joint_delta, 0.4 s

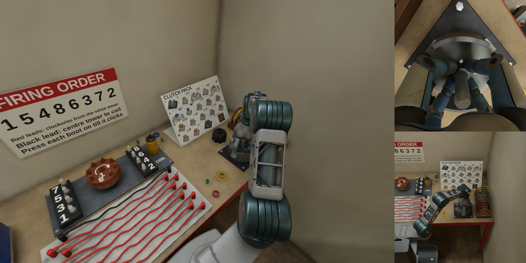R joints 94 -44 37 83 -1 61 -138, 338 -505 910, -1 2 -100, 2 100 2, 24, tips 0 -21 156, 24 0 157, 0 23 157, -20 0 156. Torso joints 584. Base. Camera 4 107 1566, 57 -51 -64, -66 -75 0

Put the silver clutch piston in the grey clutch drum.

R500500500499500501500514t500491500i508500501m500508501r490500500 B500500500
